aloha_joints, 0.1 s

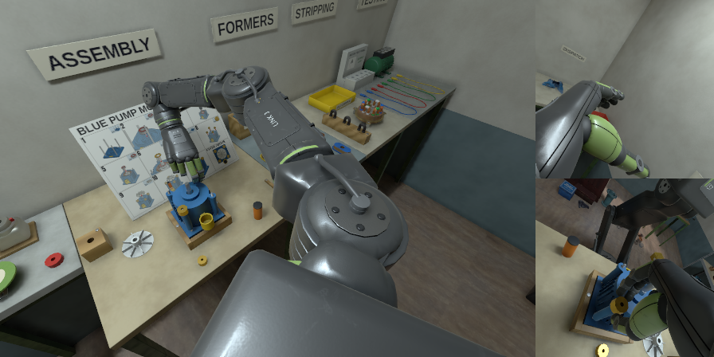R joints 93 49 -114 49 129 -110 -146, 445 -415 964, -6 6 -100, -82 56 8, 26, tips 15 26 124, 24 67 125, 6 67 125, -10 41 64, -22 40 57. L joints 13 109 27 136 43 -73 150, 434 335 1411, 95 -26 -16, -30 -91 -29, 96, tips 15 12 123, 21 -106 124, 4 -106 125, -13 -107 122, -28 -104 102. Torso joints 457. Base. Head -65 45. Camera 57 -74 1428, 30 -64 -71, -91 -43 0
[0.219, 1.898, 0.479, 2.382, 0.754, -1.276, 2.614, 1.00, 0.015, 0.012, 0.123, 0.021, -0.106, 0.124, 0.004, -0.106, 0.125, -0.013, -0.107, 0.122, -0.028, -0.104, 0.102, 1.628, 0.848, -1.983, 0.862, 2.249, -1.923, -2.553, 0.27, 0.015, 0.026, 0.124, 0.024, 0.067, 0.125, 0.006, 0.067, 0.125, -0.010, 0.041, 0.064, -0.022, 0.040, 0.057, 0.457, 0.000, 0.000, 0.000, -1.131, 0.792]

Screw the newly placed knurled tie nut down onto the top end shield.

[0.222, 1.899, 0.481, 2.382, 0.758, -1.275, 2.612, 1.00, 0.015, 0.012, 0.123, 0.021, -0.106, 0.124, 0.004, -0.106, 0.125, -0.013, -0.107, 0.122, -0.028, -0.104, 0.102, 1.662, 0.773, -2.032, 0.952, 2.022, -1.996, -2.912, 0.27, 0.015, 0.026, 0.124, 0.024, 0.067, 0.125, 0.006, 0.068, 0.125, -0.010, 0.040, 0.065, -0.022, 0.040, 0.059, 0.456, 0.000, 0.000, 0.000, -1.131, 0.792]
